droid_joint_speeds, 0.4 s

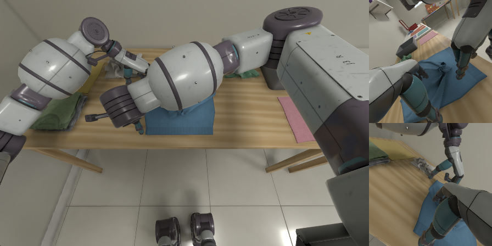R joints 110 15 -102 124 42 -96 112, 534 139 890, 0 0 -100, 100 -1 0, 77, tips 21 -7 153, 21 126 154, 9 54 94. L joints 79 41 -49 95 92 -81 -52, 705 134 903, 0 0 -100, 6 100 0, 76, tips 22 6 153, 22 -127 154, 8 -54 93. Torso joints 444. Base. Head -6 60. Camera 200 -7 1382, 50 -5 -86, -11 -99 0

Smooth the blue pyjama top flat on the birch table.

[-0.02, 0.00, -0.02, -0.01, -0.03, 0.01, 0.00, 0.55, 0.001, 0.031, -0.003, 0.000, -0.033, -0.002, 0.000, 0.000, 0.000, -0.04, 0.00, 0.02, -0.01, -0.24, 0.24, 0.43, 0.57, 0.001, -0.035, 0.001, 0.000, 0.032, 0.001, 0.000, 0.000, 0.000, 0.000, 0.000, 0.000, 0.000, 0.00, 0.00]
